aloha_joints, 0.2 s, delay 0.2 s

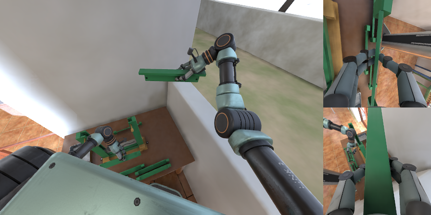R joints 68 -16 50 45 -108 21, 620 88 648, -15 73 -66, 98 21 1, 14, tips 0 -15 145, 12 16 146, -12 17 146. L joints -20 37 95 63 -89 42, 251 327 207, -25 -44 -86, -67 -56 48, 2, tips 0 10 145, 12 -9 146, -12 -9 146. Torso joints 937. Base. Head 17 50. Camera 128 25 980, 61 19 -77, 29 -96 0
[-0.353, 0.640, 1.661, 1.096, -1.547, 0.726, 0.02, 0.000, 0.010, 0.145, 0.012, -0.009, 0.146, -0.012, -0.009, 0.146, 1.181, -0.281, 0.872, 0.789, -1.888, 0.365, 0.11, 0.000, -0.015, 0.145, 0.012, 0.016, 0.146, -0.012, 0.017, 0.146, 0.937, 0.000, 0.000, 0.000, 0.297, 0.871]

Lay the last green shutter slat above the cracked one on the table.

[-0.233, 0.451, 1.280, 0.911, -1.388, 0.462, 0.00, 0.000, -0.011, 0.134, 0.012, 0.009, 0.137, -0.012, 0.006, 0.139, 1.180, -0.281, 0.873, 0.791, -1.888, 0.366, 0.00, 0.000, 0.006, 0.135, 0.012, -0.001, 0.139, -0.012, 0.003, 0.141, 0.937, 0.000, 0.000, 0.000, 0.296, 0.871]
